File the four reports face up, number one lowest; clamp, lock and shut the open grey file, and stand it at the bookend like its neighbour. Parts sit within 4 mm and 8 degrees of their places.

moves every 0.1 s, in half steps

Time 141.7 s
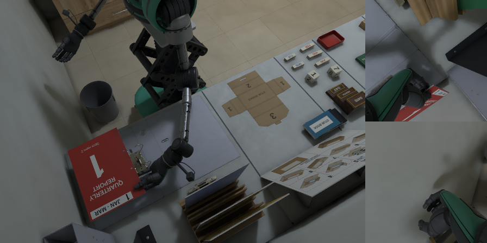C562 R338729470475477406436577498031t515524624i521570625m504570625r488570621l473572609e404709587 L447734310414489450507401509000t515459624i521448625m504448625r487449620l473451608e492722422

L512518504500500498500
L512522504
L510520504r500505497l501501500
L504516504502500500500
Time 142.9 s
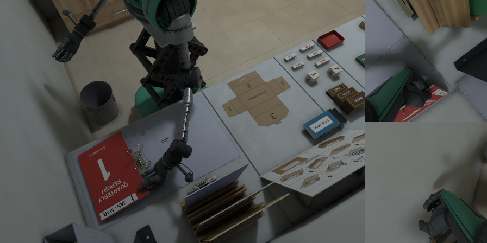C562 R338729470475477406436577498031t515524624i521570625m504570625r488570621l473572609e404709587 L449744312414506449492400503000t515459624i520448625m505448625r488449620l473452608e495721422

L498500500504500494500
hold
L500498500
hold
hold
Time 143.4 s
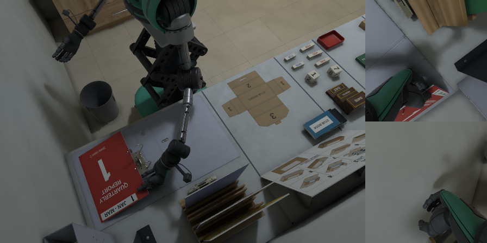C562 R338729470475477406436577498031t515524624i521570625m504570625r488570621l473572609e404709587 L449744311414509450489401501000t515459624i520447625m505448625r488449620l473452608e495721421

L500498500506500496500r501505498l501503499
L500498500512502490500t503465480i499524487m499508496r501504499l501502499
L500496500520504484500t501487495i500508497m500503499r500501500l500501500
L500498500524506476500t500501500i500499500m500499500r500499500l500499500
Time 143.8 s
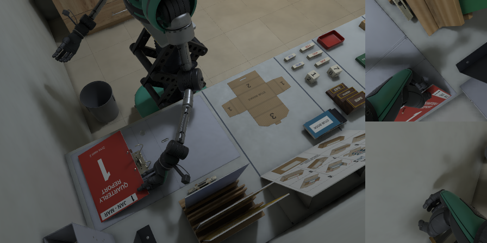C562 R338729470475477406436576498031t515524624i521570625m504570625r488570621l473572609e404709587 L449744312414519452482402493000t515460624i520448625m504448625r488448621l473451609e496719417

L502498498524504470500t500501500i500498500r500499499e512470452
L502500500522502468500t500501499i500497500m501498500r500498499l500498500
L504498502520500468500t500500499i500497500m501497500r500497500l499498500
L510498506520500468500t501504499i500494500m500494500r500494501l500496499
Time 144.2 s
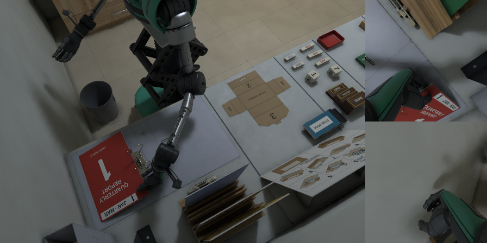C562 R338729470475477406436577498031t515524624i521570625m504570625r488570621l473572609e404709587 L449745312421545458460411479004t515464624i521445625m506446625r488446620l472446610e497713408

L522498512518500472500t501509499i500489500m499488500r500488501l500487500
L536496518512500476500t501504500i500495500m499494500r500494501l501488499
L552486522502502486500t500505501i500495501m499494501r500493501l501489499
L562470524492504494500t500501501m499499500r500498500l501496500
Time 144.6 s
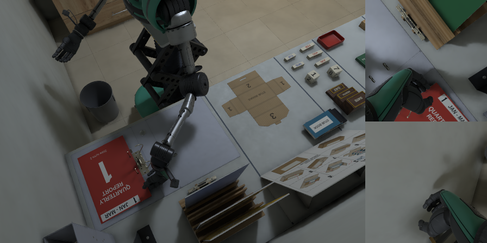C562 R338729470475477406436577498031t515524624i521570625m504570625r488570621l473572609e404709587 L457744315430561462446420473019t515471624i521437625m505437625r488437621l473434609e501710406

L570452522484504494500l500499500
L574436516476504492500t500499500
L576426512472506492500e556500540
L578426512470506492500e552498542
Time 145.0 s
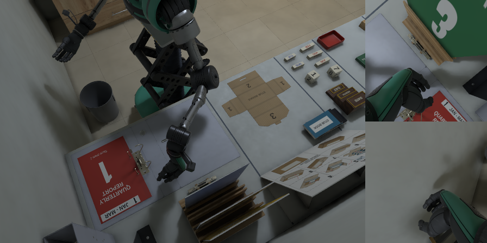C562 R338729470475477406436576498031t515524624i521570625m504570625r488570621l473572609e404709587 L473731319432558455441420487021t515471624i521436626m504436625r488435621l473433609e512711414

L576426512470506492500
L576424510470506492500
L576424510470506492500
L574424510470506492500
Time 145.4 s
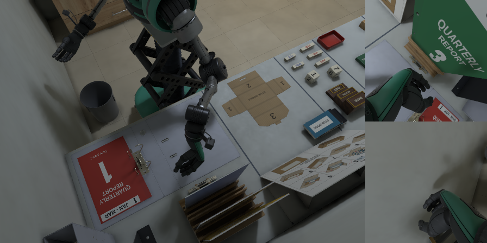C562 R338729470475477406436576498031t515524624i521570625m504570625r488570621l473572609e404709587 L489715321433551446436424508020t515471624i521436626m504436625r488435621l473433609e520711422

L574424510470506492500
L576424508470506492500e524496528
L576424510470506492500e522494526
L576424510470506492500e516496522
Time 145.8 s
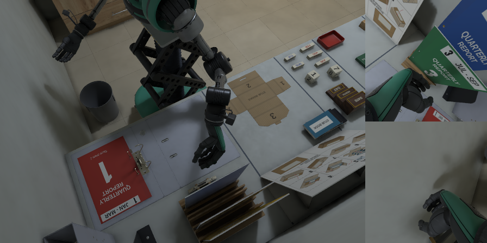C562 R338729470475477406436577498031t515524624i521570625m504570625r488570621l473572609e404709587 L505698323433542439432432527020t515471624i521436626m504436625r488435621l473433609e525710428

L578424508470506492500e512496516
L580428506470506492500e510496510
L580430502470506494500e510494504
L582432498470506494500
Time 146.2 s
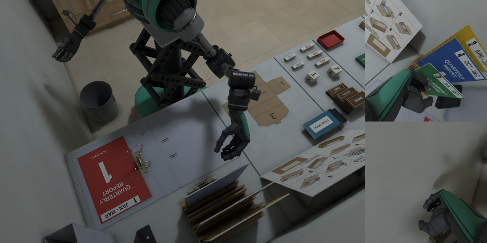C562 R338729470475477406436577498031t515524624i521570625m504570625r488570621l473572609e404709587 L522682324432532434430444545020t515471624i521436626m504436625r488435621l473433609e527709431

L584436490468506492500
L586440480468506492500
L586448464466506492500
L584454450466506492500
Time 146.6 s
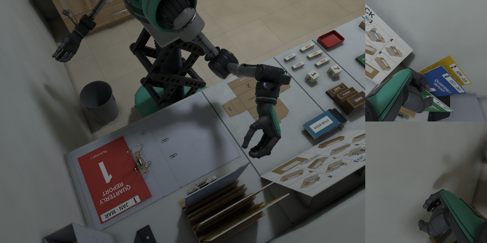C562 R338729470475477406436576498031t515524624i521570625m504570625r488570621l473572609e404709587 L540668320429521432431460560020t515471624i520436626m504436625r488435621l473433609e529706426

L578466434466506492500
L570478422466506492500
L564488412466506492500
L556492410470506492500
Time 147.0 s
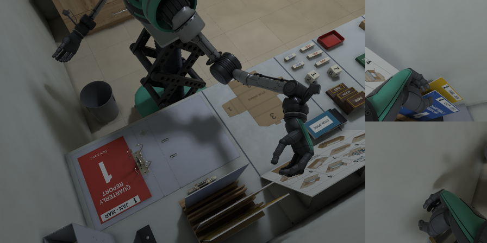C562 R338729470475477406436576498031t515524624i521570625m504570625r488570621l473572609e404709587 L556662304426508433433481572020t515471624i520436626m504436625r488435621l473433609e530697413

L544496424476504494500
L528500444482502496500
L514500470
hold
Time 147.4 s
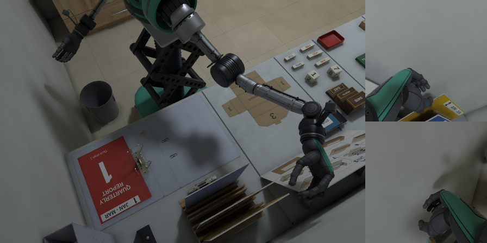C562 R338729470475477406436576498031t515524624i521570625m504570625r488570621l473572609e404709587 L562661292424501435435493576020t515471624i520436626m504436625r488435621l473433609e529685402

L500500498
L498500500500498500500
hold
hold
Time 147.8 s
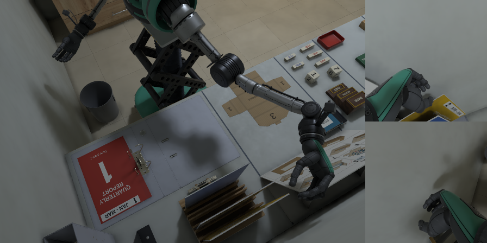C562 R338729470475477406436576498031t515524624i521570625m504570625r488570621l473572609e404709587 L562661292424501435435493575020t515471624i520436626m504436625r488435621l473433609e529686402

L490498494t500498500i501501499m500501500r500502500l500502500
L476498488t500496499i500504499
L464496480t500499500i500501499r500501500
L456496478498500498500t500495499i500503499
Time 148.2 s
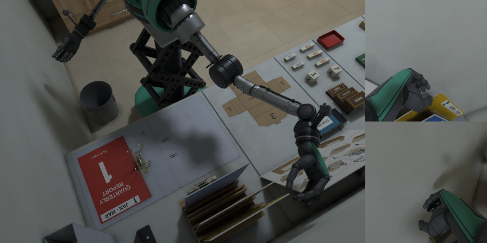C562 R338729470475477406436576498031t515524624i521570625m504570625r488570621l473572609e404709587 L558661289424501434435493575016t516468624i521438625m504437625r488436621l473434609e528687402

L456498478496500498500t501490497i500505498m500502499
L460500480496502498500t499500501i500500501m500501501r500501500l500501500
L470500486494504496500t499500501i500501501m500504500r500504500l500504500
L480500490492504496500t499506502i500500502m500503501
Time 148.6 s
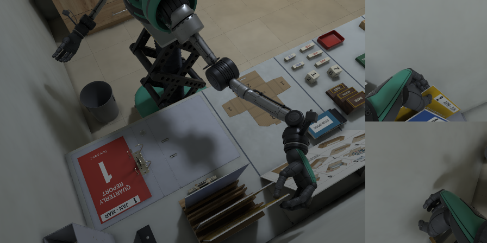C562 R338729470475477406436577498031t515524624i521570625m504570625r488570621l473572609e404709587 L550661285424500435435497576012t515466624i521440625m504438625r488437621l473436609e525689401

L490500494490506494500i500504500m500505500r500504500l500504500
L496500498488508494500t501486496i500507498m500503499r500503500l500503500
L500500502490508494500t503470488i499514494m501507497
L500500502492504496500t505462482i499517492m501508496
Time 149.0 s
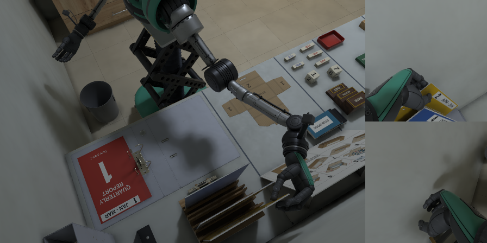C562 R338729470475477406436577498031t515524624i521570625m504570625r488570621l473572609e404709587 L548661285420499439440506579000t515460623i521446624m504444624r488442621l473440609e523688399

L502498500496502498500t503473487i499512494m500506497r500504500l500504500
Lt502483493i500511496m500502499r500505500
Lt502486494i500509497
Lt502482492i500512495
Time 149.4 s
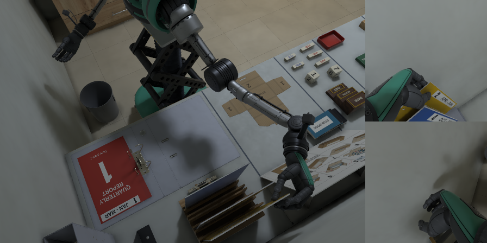C562 R338729470475477406436577498031t515524624i521570625m504570625r488570621l473572609e404709587 L548661285420499440440508580000t515458623i521445624m504446623r488446621l473444609e523687398

Lt505467480i499520490m500507497
Lt507459472i499525486m500510495
Lt507459471i499525486
Lt507459471i499527485m501511495r500501500l499502500
Lr500502500
hold
L502496498r501507497
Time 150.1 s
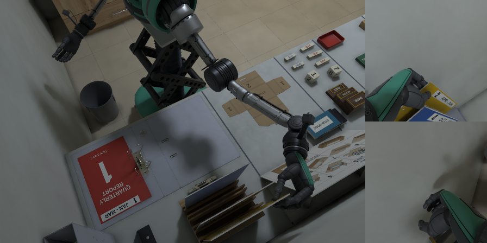C562 R338729470475477406436577498031t515524624i521570625m504570625r488570621l473572609e404709587 L548661285420499440440508580000t516457622i520445624m505447624r488448622l472446609e523687398

L504480496498500502500
L504458496496500502500e510480494
L506422494492500502500e514462490
L502388492488500502500t509456469i499524487
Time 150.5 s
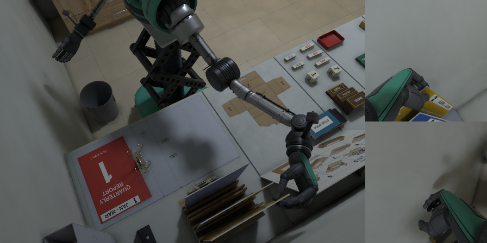C562 R338729469475477406436576498031t515524624i521570625m504570625r488570621l473572609e404709587 L548655284419497441441508581000t508461623i520449623m505449623r488451620l472446609e525685398

L490368494488500502500
L478378494490498500500t514456470i499511494m500510495
L472402492494498500500t511466475l500501500
L472406492494498500500t504512506i501484507m500500501r499495503l500500501
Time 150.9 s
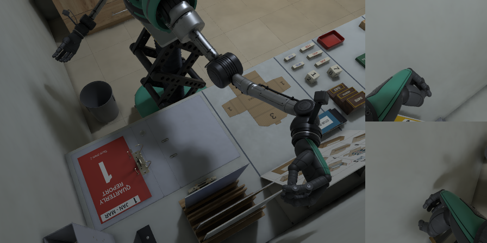C562 R338729470475477406436577498031t515524624i521570625m504570625r488570621l473572609e405709587 L544630283420493441441513579000t511446618i520459619m502443626r489454619l472446609e525675394

L482438498496498500500t504510507i501490507m502506500l500501500
L492476502t505499501i500494503m502505498
Lt508477487i499509495m501512494
Lt511462472i498519488m501518490
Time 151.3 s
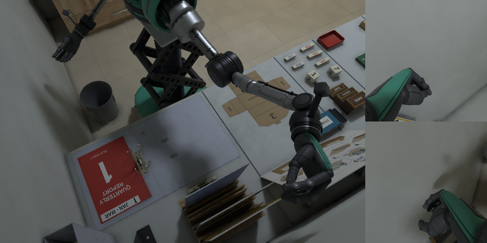C562 R338729470475477406436577498031t515524624i521570625m504570625r488570621l473572609e405709587 L542624283420492441440514579000t511447620i521457621m503443627r488449622l472447609e525673393

Lt509469479i499514493m501516492
L508510504502500500500t507477485i500507497m500513494r500498500l500498501
L522526512506498500500t504498497i502493502m498505496r499493500l500493501
L540546520510496502500t503519503i503482505m502495499r500491500l500489500
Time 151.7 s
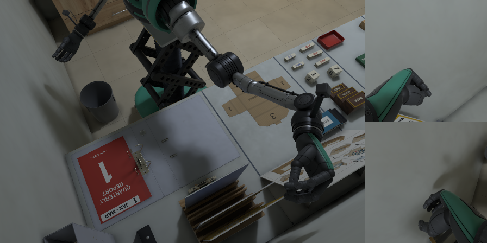C562 R338729470475477406436577498031t515524624i521570625m504570625r488570621l473572609e405709587 L545628284421494440439512579000t509447619i519457621m502442627r487445621l472443610e525674394

L556560528512496502500t503524504i504480506m502492500r500490500l500492500
L562572530514496502500i504480506m501493500r500492500l500493500
L560576528514496502500t502514503m501496500l500495500
L550584526514496504500i501496500
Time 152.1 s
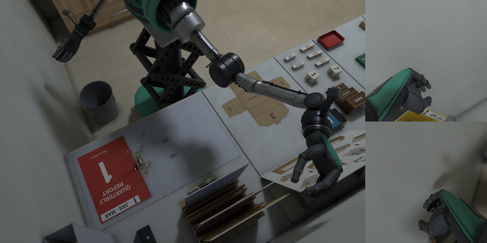C562 R338729470475477406436576498031t515524624i521570625m504570625r488570621l473572609e405709587 L558644290423499436436503577019t512470623i524436627m504435626r487436621l472434609e527679397

L540588522514496506500i499499499
L522576510514496506500t501501500
L504558496510498504500t501500500m500500499
L494534492506500502500
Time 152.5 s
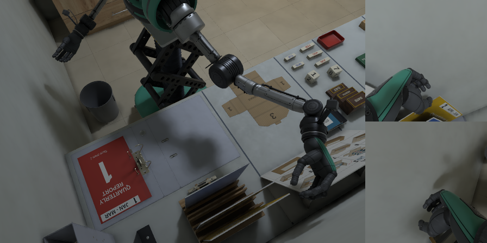C562 R338729470475477406436576498031t515524624i521570625m504570625r488570621l473572609e405709587 L562659291424501435435494576020t513471623i522436626m504435626r487435621l472433609e528684400

Lt501500501i499500500
hold
Lt501500501i499500499m500501500
Lt501500500
hold
L496500498t501499500r500501500l500502500
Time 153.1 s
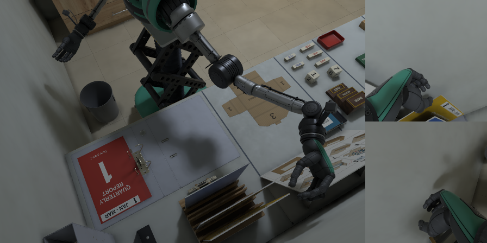C562 R338729470475477406436576498031t515524624i521570625m504570625r488570621l473572609e405709587 L562659291424502435435493576020t515471624i521436625m504436625r487435621l472433609e527685400

L488502494t501493499i500503500m500501500
L476504488t500498500i500501500
L464504482498500498500t501493498i499503499m500502499e492516504
L458502480t500502500i500499500m500501500
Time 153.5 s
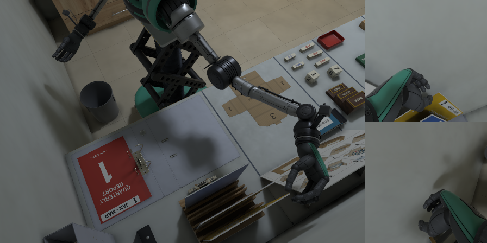C562 R338729470475477406436577498031t515524624i521570625m504570625r488570621l473572609e405709587 L557660289424502435435494576015t515467624i521438625m504437625r487436621l472435609e526687400

L458502482496500498500
L464502484494500498500t499501501i500501501m500503501r500504500l500504500
L474502488492502496500t500498501i500503501m500504501r500505500l500505500
L482500494492504496500i500504500m500505500r500505500l500505500
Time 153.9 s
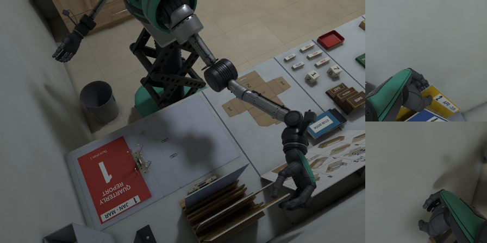C562 R338729470475477406436577498031t515524624i521570625m504570625r488570621l473572609e405709587 L549661285424501435435498576013t515467624i521438626m504440626r487439622l472438609e523690400

L492500498490508496500i500503500m500501500r500503500
L498500500490508494500t501489496i500507497m500504498r500502500
L500498502492506494500t500498500i500503500m500501500
L498500502494504496500t500491497i500504499m500503499
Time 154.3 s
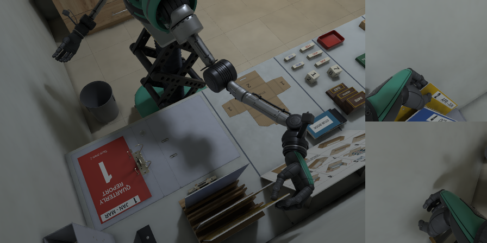C562 R338729470475477406436576498031t515524624i521570625m504570625r488570621l473572609e405709587 L548661285421499439439506579002t516460623i521444624m504443625r487442621l472440609e522688398

Lt501485494i499508497m500504498r500505500l500505500
L500500500t502480491i499510495m501506497
Lt502484493i499510496m501504498
Lt504472485i499518492m501508497
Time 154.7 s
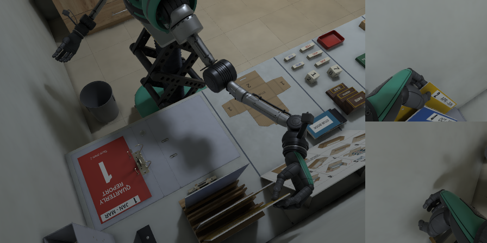C562 R338729470475477406436577498031t515524624i521570625m504570625r488570621l473572609e405709587 L548661285420499440440507580000t516457622i520444624m505445624r487447622l472445609e522688398

Lt506461473i499525487m500512494
Lt507461472i499525486r501507497
Lt507460472i500527486m501513493r501508496l500501500
Li499527485l500502500
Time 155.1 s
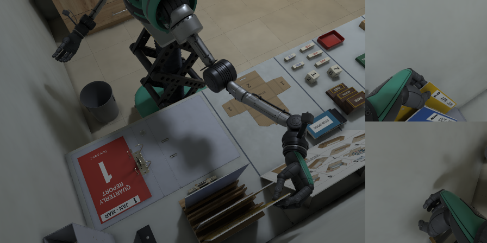C562 R338729470475477406436577498031t515524624i521570625m504570625r488570621l473572609e405709587 L548661285420499440440508579000t516456622i521445624m505446624r487448621l472446609e522688398

Lm502513493
hold
hold
L498496502498502500500
L496492504496502498500
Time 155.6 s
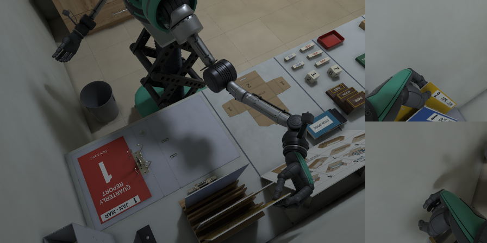C562 R338729470475477406436576498031t515524624i521570625m504570625r488570621l473572609e405709587 L548661286420499440440508580000t517456622i521445624m507446624r487448621l472447609e522688398

L496476506494500500500
L496458508492500500500
L496440506490500502500
L496424504488500504500
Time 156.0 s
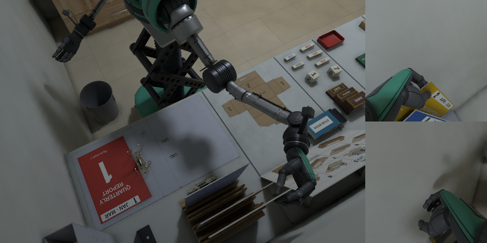C562 R338729470475477406436576498031t515524624i521570625m504570625r488570621l473572609e405709587 L547653287420496440440513579000t517456622i521445624m507446624r487449620l472447609e522688397

L488410498490500504500
L480402494494500502500
L474398492496498502500t504460472m498514493r501504499
L472398492496498502500
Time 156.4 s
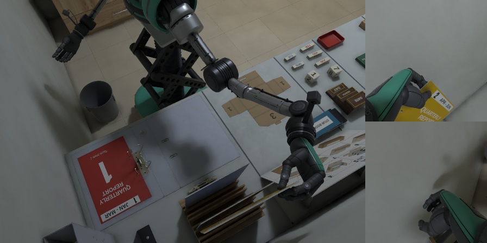C562 R338729470475477406436576498031t515524624i521570625m504570625r488570621l473572609e405709587 L543633285420491440440516578000t518456622i521444625m507447624r487451620l472447609e522681394

L472396492496498500500e510452486
L472396492496500500500
L472398492496500500500
L472398490496498502500
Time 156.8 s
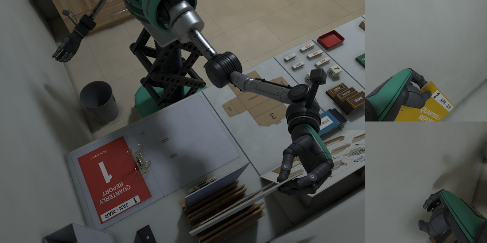C562 R338729470475477406436576498031t515524624i521570625m504570625r488570621l473572609e405709587 L537611283420490440440519578000t518456622i521444625m508447624r488451620l472447609e524669391

L472396490496498502500i498528485m497514492r501504498
L472400492496498502500
L478418496
L484440496498498500500
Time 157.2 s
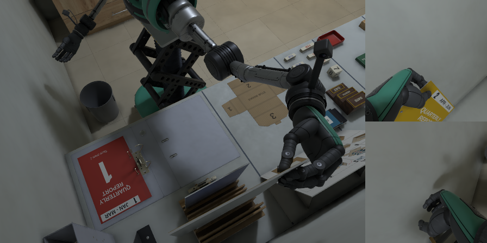C562 R338729470475477406436577498031t515524624i521570625m504570625r488570621l473572609e405709587 L531591282421488440439520577000t518456622i521444625m507447624r488451620l472447609e522655388

L492468498
Lt503461473i498529484r500502499
hold
hold
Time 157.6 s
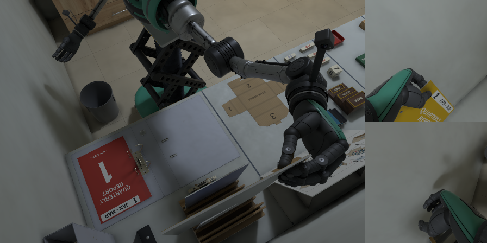C562 R338729470475477406436577498031t515524624i521570625m504570625r488570621l473572609e405709587 L530587281421488440439520576000t518456622i521444625m507447624r488451620l472447609e522652388

hold
hold
L484504510504500504500
L466510520510502508500
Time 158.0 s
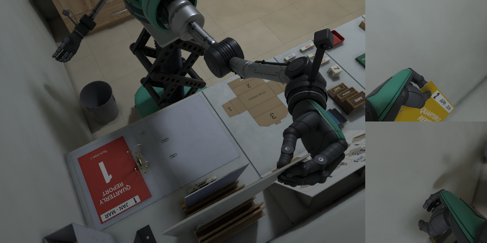C562 R338729470475477406436576498031t515524624i521570625m504570625r488570621l473572609e405709587 L529587282421488439438519576000t518456622i521444625m507447624r488451620l472447609e522654388

L446520532518506512500
L432530540524506516500e512560514
L428540542526506516500
L430548538526506516500i498529483m498514491r501503499
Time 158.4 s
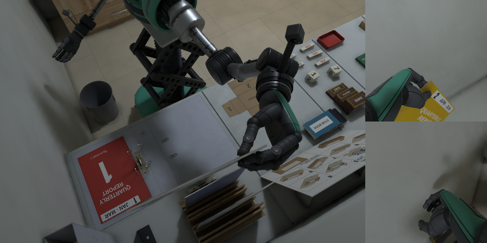C562 R338729470475477406436577498031t515524624i521570625m504570625r488570621l473572609e404709587 L516594290421490440439500580000t518456622i521444625m507447624r487451620l472447609e524666390

L436556532526506518500
L440564526524506518500
L446572520524506516500m500513492
L450578516524506514500
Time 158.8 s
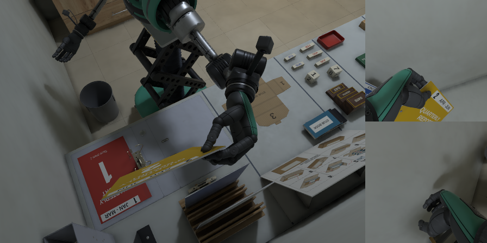C562 R338729470475477406436577498031t515524624i521570625m504570625r488570621l473572609e404709587 L503608295420491440443479579000t517456622i521444625m504448623r488451620l472447609e525677394

L454580512522504514500t503461474m501511494e502542522
L458580510522504516500m503507497e504540524
L460582508522504516500
L460584508520504514500m501511494
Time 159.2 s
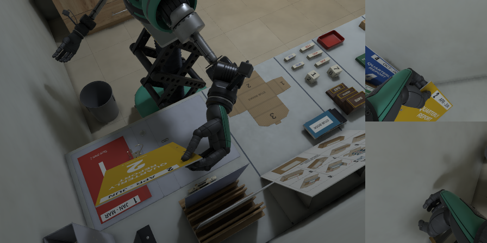C562 R338729470475477406436577498031t515524624i521570625m504570625r488570621l473572609e404709587 L494625298420492440448460575000t517456622i521444625m503447624r488449621l472447609e525686399

L458582508520504514500
L458582510520502514500
L458580512520502514500t503461474m503510495r501506497e498532526
L458578514522504514500
